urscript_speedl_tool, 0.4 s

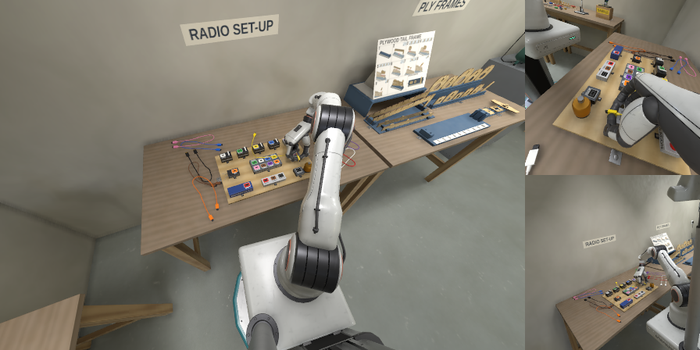R 187 703 602, 14 92 -37, -94 1 -34, 0, tips 26 54 154, 26 78 156, 9 64 89, -14 62 79, -31 60 72. Base. Camera 715, 0 81 58, 100 0 0

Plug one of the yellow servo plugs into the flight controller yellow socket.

speedl(in_tool([0.000, 0.000, 0.000, 0.00, 0.00, 0.00]), a=5)
rq_move(255)
set_thumb([0.000, 0.000, 0.000])
set_index([0.000, 0.000, 0.000])
set_middle([0.000, 0.000, 0.000])
set_ring([0.000, 0.000, 0.000])
set_little([0.000, 0.000, 0.000])
set_base([0.000, 0.000, 0.000])
